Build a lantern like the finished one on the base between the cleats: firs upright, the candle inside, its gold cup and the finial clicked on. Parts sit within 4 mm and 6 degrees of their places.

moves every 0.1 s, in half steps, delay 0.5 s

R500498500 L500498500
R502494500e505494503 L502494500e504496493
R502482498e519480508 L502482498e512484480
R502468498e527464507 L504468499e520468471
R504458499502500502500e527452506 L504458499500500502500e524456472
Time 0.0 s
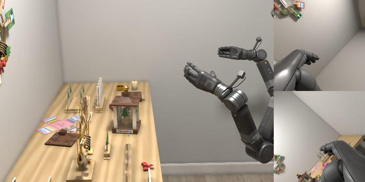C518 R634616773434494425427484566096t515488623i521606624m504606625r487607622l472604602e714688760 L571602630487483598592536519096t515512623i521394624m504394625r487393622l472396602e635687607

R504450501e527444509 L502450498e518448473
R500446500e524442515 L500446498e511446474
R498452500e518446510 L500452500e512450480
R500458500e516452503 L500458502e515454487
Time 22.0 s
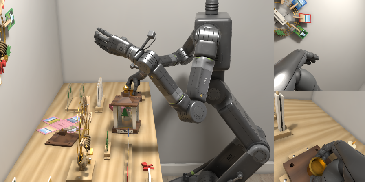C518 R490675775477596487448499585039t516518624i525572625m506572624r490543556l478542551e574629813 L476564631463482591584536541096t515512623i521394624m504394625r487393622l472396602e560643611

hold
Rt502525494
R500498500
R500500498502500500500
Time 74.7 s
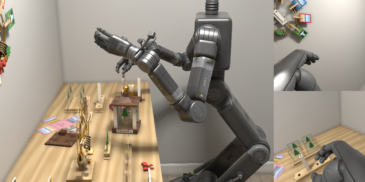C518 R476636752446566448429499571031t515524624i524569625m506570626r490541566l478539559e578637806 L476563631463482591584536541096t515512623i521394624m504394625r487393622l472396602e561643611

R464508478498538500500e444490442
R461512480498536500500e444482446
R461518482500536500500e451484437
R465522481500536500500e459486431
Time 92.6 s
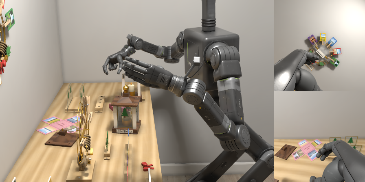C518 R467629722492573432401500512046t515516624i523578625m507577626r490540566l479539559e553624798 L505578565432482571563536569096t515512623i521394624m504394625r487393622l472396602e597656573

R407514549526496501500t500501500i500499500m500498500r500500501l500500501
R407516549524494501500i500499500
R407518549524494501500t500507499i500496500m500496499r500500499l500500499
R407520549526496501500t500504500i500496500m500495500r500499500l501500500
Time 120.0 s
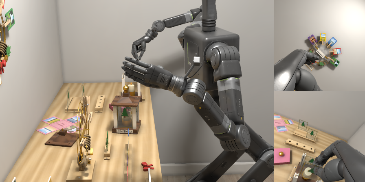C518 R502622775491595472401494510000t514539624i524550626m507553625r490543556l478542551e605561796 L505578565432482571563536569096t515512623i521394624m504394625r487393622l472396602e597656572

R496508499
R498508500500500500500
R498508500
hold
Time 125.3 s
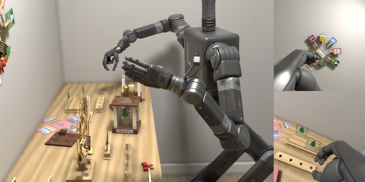C518 R458637767495596471400496504020t515530625i524564626m507564625r490540566l478539559e560577808 L505578565432482571563536569096t515512623i521394624m504394625r487393622l472396602e597656573

R421526486502496500500
R441528490
R466528495
R484522499
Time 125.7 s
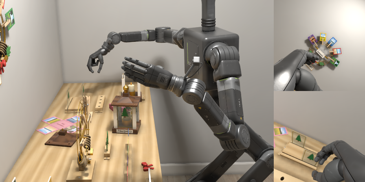C518 R436639764497595470400497500021t515529625i524565626m507565625r490540566l478539559e539594803 L505578565432483571563536569096t515512623i521394624m504394625r487393622l472396602e597656573

R496510501
R500502500
hold
R500498498500498500500
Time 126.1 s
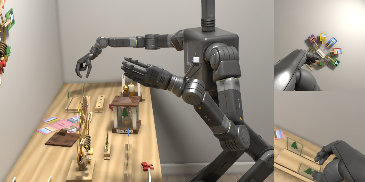C518 R421646761498596471400497497021t515529625i524565626m507565625r490540566l478539559e524603793 L505579565432483571563536569096t515512623i521394624m504394625r487393622l472396602e597656572

hold
hold
hold
hold
R502498498
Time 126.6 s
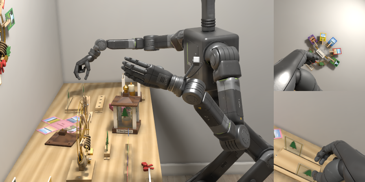C518 R420648761497596471400497498021t515529625i524565626m507565625r490540566l478539559e522604792 L505578565432483571563536569096t515512623i521394624m504394625r487393622l472396602e597656572

R504496499
hold
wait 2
R499510494
R498522489t500501500i500499500m500499500
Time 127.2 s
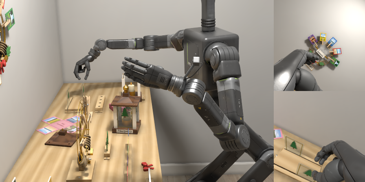C518 R420648761498596471400497497021t515529625i524565626m507565625r490540566l478539559e522604792 L505578565432482571563536569096t515512623i521394624m504394625r487393622l472396602e597656572

R498532487
R500534490t500503500i500496500m500497500
R499532494t500506500i500494500m500495500
R501526496i500493500m500495500
R500512498t500505500i500493500m500495500
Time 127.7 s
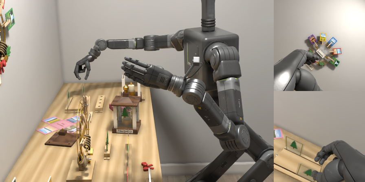C518 R420649761498596471400497497021t515529625i524565626m507565625r490540566l478539559e522605792 L505578565432482571563536569096t515512623i521394624m504394625r487393622l472396602e597656572

Rt500505500i500493500m500495500
Rt500505500i500493499m500495500
Rt500505500i500495499m500494500
Rt500501499i500497499m500497499
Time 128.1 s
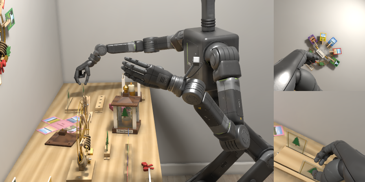C518 R420656759498596471400497497015t515532625i524562626m507562625r490540566l478539559e521607790 L505579565432482571563536569096t515512623i521394624m504394625r487393622l472396602e597656572

Rt500508497i499495498m499498498r500500499
Rt501514494i498492497m499496497r500500497l501500498
Rt502519493i497491497m499494497
R500490498i497491496r500500497l501501497
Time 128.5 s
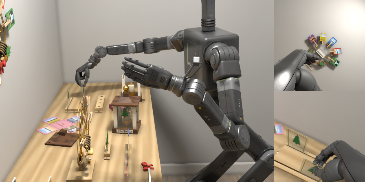C518 R420658759498596471400497497002t515538625i524554626m507556626r490540566l478539559e521608790 L505578565432482571563536569096t515512623i521394624m504394625r487393622l472396602e597656572

R500480498t502516494i497490496r500500497
R500468500t502516494r500500497l500500498
R502460500r500500497l500500498
R502464500
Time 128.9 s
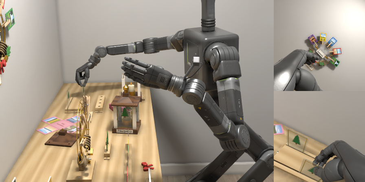C518 R420658759498596471400497497000t515539624i524552626m506553624r490540565l479539559e521608790 L505578565432483571563536569096t515512623i521394624m504394625r487393622l472396602e597656572

R500476500r500501497l500501498
R500486498
R500494498
Rr499501498l500501498
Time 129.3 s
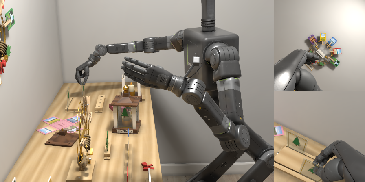C518 R420655759498596471400497497000t515540624i524552626m506553625r490540561l479540556e521607791 L505578565432483571563536569096t515512623i521394624m504394625r487393622l472396602e597656572

hold
R500496498
R502486500500502500500r500502499
R506470501500504500500
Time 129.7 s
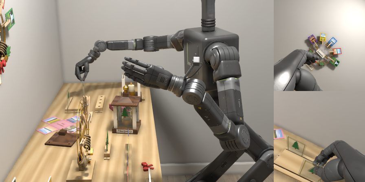C518 R420649759498596471400497497000t515540624i524552626m506553625r490540559l479541553e521605791 L505578565432482571563536569096t515512623i521394624m504394625r487393622l472396602e597656572

R517448506500510500500
R531432510500520500500
R544430515500528502500
R554438517500532502500
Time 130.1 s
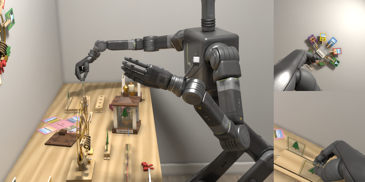C518 R420649759498596471400497497000t515540624i524552626m506553625r490541556l478542551e521605791 L505578565432482571563536569096t515512623i521394624m504394625r487393622l472396602e597656572

R558450518500536500500
R557460520500536500500
R555468519500536500500
R555470519500536500500
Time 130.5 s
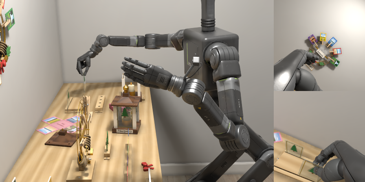C518 R423639760495596471400497505000t515540624i524552626m506553625r490543556l478542551e525601794 L505579565432483571563536569096t515512623i521394624m504394625r487393622l472396602e597656572

R556472517498536500500
R556476517498536500500
R556478517500536498500
R554480517500536498500
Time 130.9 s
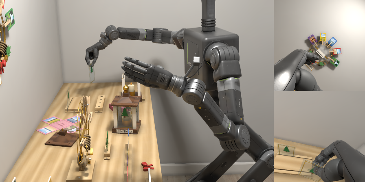C518 R435628764487596474405495531000t515540624i524552626m506553625r490543556l478542551e536594802 L505578565432482571563536569096t515512623i521394624m504394625r487393622l472396602e597656572

R554482517500536500500
R554486517500536500500
R556488517502536498500
R554490517500536498500
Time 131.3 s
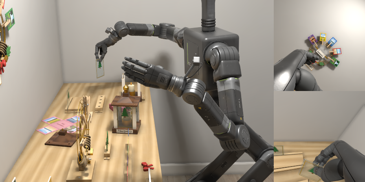C518 R447623769479595478417495556000t515540624i524552626m506553625r490543556l478542551e546588805 L505578565432482571563536569096t515512623i521394624m504394625r487393622l472396602e597656572

R552490517500536498500
R553492519500536498500
R553494519500536498500e516496503
R554498517500536500500e516500503
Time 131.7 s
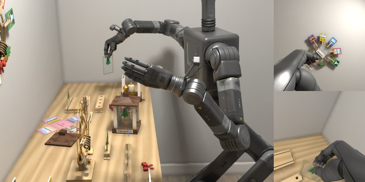C518 R459619773474595485436494576000t515540624i524552626m506553625r490543556l478542551e552584807 L505578565432482571563536569096t515512623i521394624m504394625r487393622l472396602e597656572

R554500517502536500500i497489496
R552504517502534498500
R550512516500534498500
R548518516500534498500
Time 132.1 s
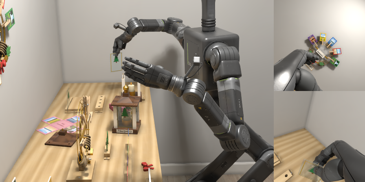C518 R469617777471595492456494589000t515540624i524552626m506553625r490543556l478542551e556581808 L505578565432482571563536569096t515512623i521394624m504394625r487393622l472396602e597656572

R533522511500524498500
R517522506500512498500
R506514501500504498500
hold
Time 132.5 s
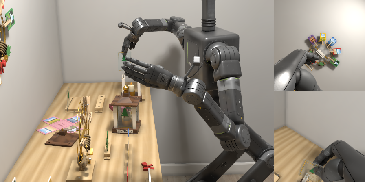C518 R483617782470595501484493599000t515539624i524552626m506553625r490543556l478542551e560580808 L505578565432482571563536569096t515512623i521394624m504394625r487393622l472396602e597656573

hold
hold
hold
hold
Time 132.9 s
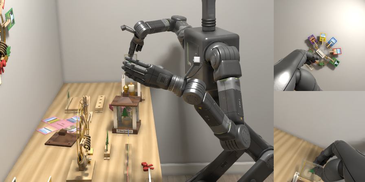C518 R491622785471595507502493600000t515539624i524551626m506553625r490543556l478542551e562579808 L505578565432482571563536569096t515512623i521394624m504394625r487393622l472396602e597656573

R494500499
hold
R496500497
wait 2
R498502500500504502500
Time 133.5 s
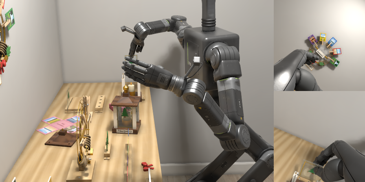C518 R491622785471596507503493600000t515539624i524551626m506553625r490543556l478542551e562579808 L505578565432482571563536569096t515512623i521394624m504394625r487393622l472396602e597656573

R498506500500508502500
R498508500i497490495m500495497
R498510500
R498508500
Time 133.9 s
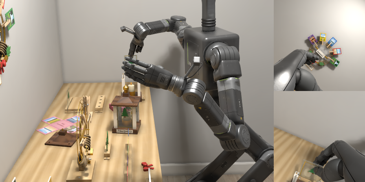C518 R490623785471596507503493600000t515539624i524551626m506553625r490543556l478542551e561579808 L505578565432482571563536569096t515512623i521394624m504394625r487393622l472396602e597656573

R498508498
hold
hold
hold
